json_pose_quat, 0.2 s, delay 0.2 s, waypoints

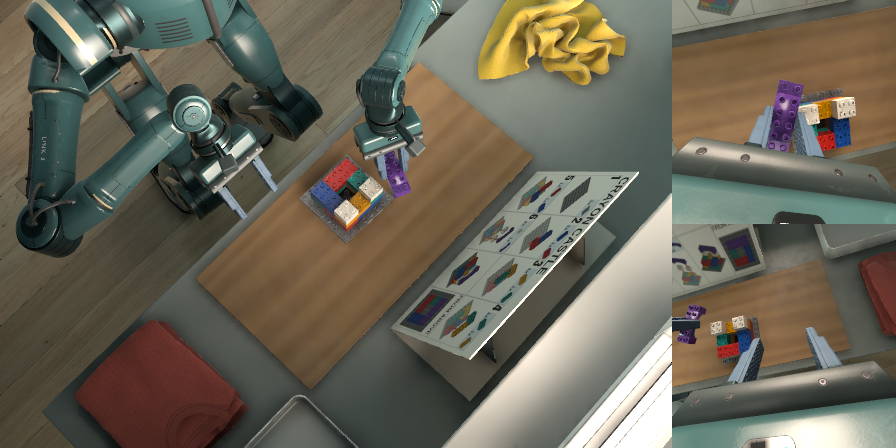R 437 -154 196, 62 2 -78, 3 -100 0, 60. L 536 81 113, 30 -12 -95, -35 -94 0, 30. Base. Camera 951 -405 1711, -24 20 -95, 68 74 -2
{"right": {"position": [0.437, -0.154, 0.196], "rotation": [0.006, -0.944, -0.016, -0.328], "gripper": 0.060}, "left": {"position": [0.536, 0.081, 0.113], "rotation": [0.031, 0.970, -0.177, 0.161], "gripper": 0.030}, "base": [0.000, 0.000, 0.000]}

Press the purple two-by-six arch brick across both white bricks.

{"right": {"position": [0.438, -0.153, 0.195]}, "left": {"position": [0.535, 0.062, 0.120], "rotation": [0.055, 0.933, -0.321, 0.154], "gripper": 0.021}}
